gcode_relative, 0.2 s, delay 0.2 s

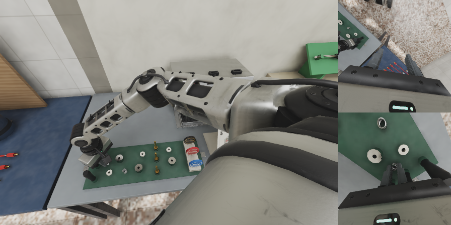R 459 -5 774, 0 0 -100, -43 90 0, 14. L 320 330 1159, 1 0 -100, 0 100 0, 61. Base. Head -42 47. Camera 100 -53 1342, 51 -45 -73, -66 -75 0

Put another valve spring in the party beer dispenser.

T1 G91 G1 X-3.2 Y-12.5 Z22.0 A0.0 B0.0 C-1.0 S0.4
